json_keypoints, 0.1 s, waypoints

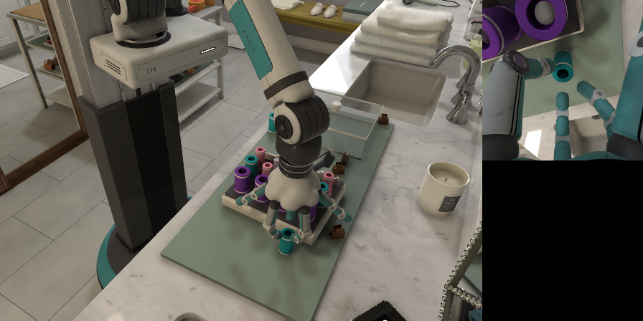R 660 -75 91, 0 0 -100, 55 -84 0, 39, tips 0 -27 146, 112 -36 130, 16 22 147, -16 22 147, -108 -35 133. Base. Camera 971 -501 672, -57 54 -62, 69 73 0
{"arm": {"points": [660.0, -74.5, 211.1, 643.6, -50.1, 91.1, 675.9, -99.3, 91.1], "thumb": [0.0, -27.4, 146.2], "index": [111.8, -36.5, 130.1], "middle": [16.2, 22.4, 146.7], "ring": [-15.9, 22.0, 146.7], "little": [-108.1, -34.9, 133.5]}, "base": [0.0, 0.0, 0.000]}

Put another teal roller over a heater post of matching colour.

{"arm": {"points": [660.2, -73.7, 197.2, 643.6, -49.5, 77.3, 675.3, -98.1, 77.1], "thumb": [0.0, -27.0, 146.2], "index": [113.7, -37.2, 128.2], "middle": [15.7, 22.0, 146.6], "ring": [-16.5, 21.5, 146.7], "little": [-112.0, -36.3, 129.6]}, "base": [0.8, -0.3, 0.000]}
